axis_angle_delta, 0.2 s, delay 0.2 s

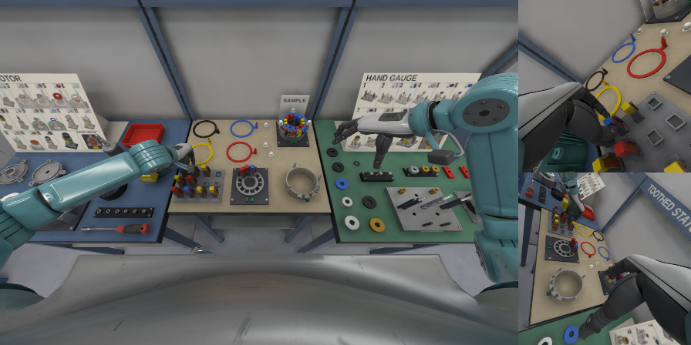R 388 -254 252, 0 0 -100, 71 71 0, 96, tips 15 -12 123, 21 106 124, 4 106 125. L 463 251 70, -1 0 -100, -100 1 1, 10, tips 15 -28 124, 15 -63 126, 6 -44 75. Base. Camera 110 0 612, 51 0 -86, 0 -100 0

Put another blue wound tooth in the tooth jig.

right position: 0.0 0.0 0.0; thumb: 0.0 0.0 0.0; index: 0.0 0.0 0.0; middle: 0.0 0.0 0.0
left position: -0.1 0.1 -0.1; rotation: 0.77 -0.47 0.42 0.1; gripper: 0.0; thumb: 0.0 -0.4 0.0; index: 0.1 0.9 0.0; middle: 0.0 0.1 0.0
